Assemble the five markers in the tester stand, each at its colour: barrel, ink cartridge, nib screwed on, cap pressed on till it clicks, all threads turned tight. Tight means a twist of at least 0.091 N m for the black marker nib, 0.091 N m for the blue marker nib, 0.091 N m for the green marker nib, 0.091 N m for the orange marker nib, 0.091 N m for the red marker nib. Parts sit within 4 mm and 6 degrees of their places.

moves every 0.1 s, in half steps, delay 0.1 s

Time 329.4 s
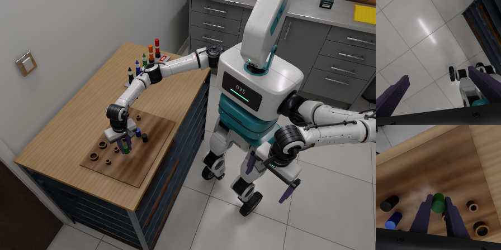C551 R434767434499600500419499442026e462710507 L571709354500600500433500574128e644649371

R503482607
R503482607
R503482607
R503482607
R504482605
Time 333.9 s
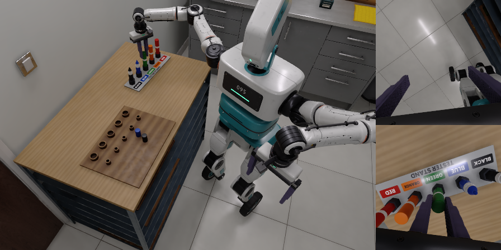C551 R440756593499600501419500442026e515686590 L571710354500600500433500574128e644649371

hold
hold
R500514502
R500502500498498498513
R500500500
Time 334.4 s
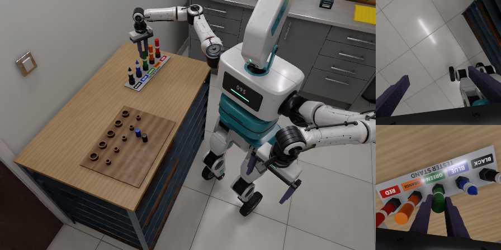C551 R440756593500600500419500441026e515686590 L571710354500600500433500574128e644649371

R500500500500500498500
hold
R500496500
R500474500e502502500
R500450498e500500500
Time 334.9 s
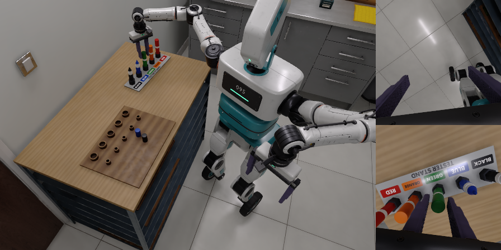C551 R440754593500600500419501441039e515686589 L571709354500600500433500574128e644649371

R501428486
R502420470500500500503
R502450437
R504488411
R502514398
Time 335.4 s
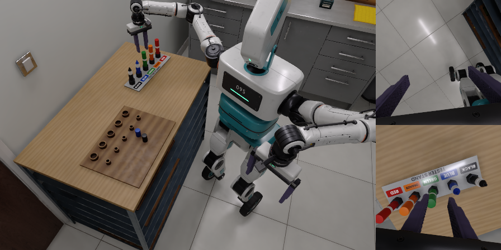C551 R440740580500600501419500441042e514684589 L571709354500600500433500574128e644649371

R502522396e481508494
R504526397e477514493
R504526399
R504524399
R502524396498500500500
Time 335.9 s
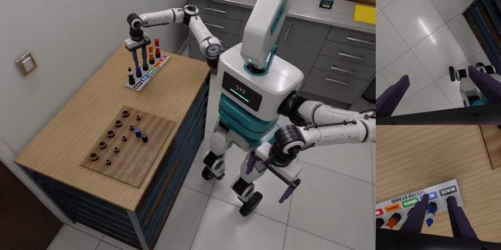C551 R441746552500600501419501441042e507686586 L571709354500600500433500574128e644649371

R502526396
R504526399
R504524399
R502524398
R502526398
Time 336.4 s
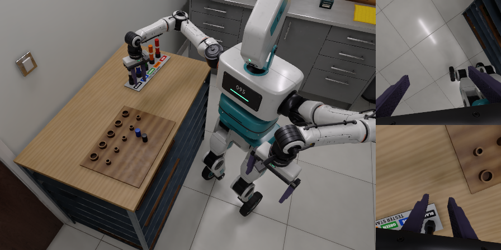C551 R442753523500600501419501442042e492691578 L571709354500600500433500574128e644649371

R504524399
R504524399
R504524399
R502524398e446534432
R502524398e450528425
